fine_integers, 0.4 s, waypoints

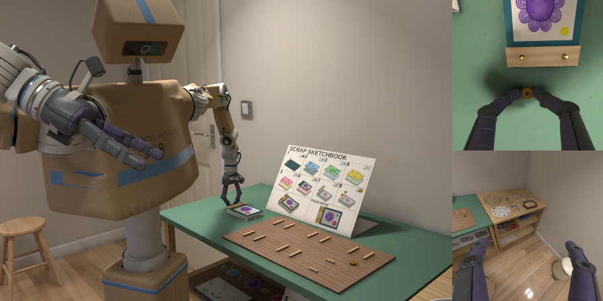R 317 -411 482, 80 28 -53, 40 -91 14, 126, tips 0 -74 146, 0 74 147. L -7 672 17, 0 0 -100, -47 -88 0, 17, tips 0 16 146, 0 -17 146. Base. Camera 629 -859 597, -39 90 -20, 92 39 -3
31743,-41129,48159,-25957,-6520,-14798,12610,0,-7440,14611,0,7365,14673,-651,67247,1665,30421,-7658,-14,1658,0,1618,14612,0,-1700,14628,0,0,0

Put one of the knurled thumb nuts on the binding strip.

31716,-41112,48173,-25958,-6513,-14782,12610,0,-7436,14613,0,7360,14675,466,66666,5889,30935,-5251,-14,204,0,874,14344,0,-742,14271,-1,2,0
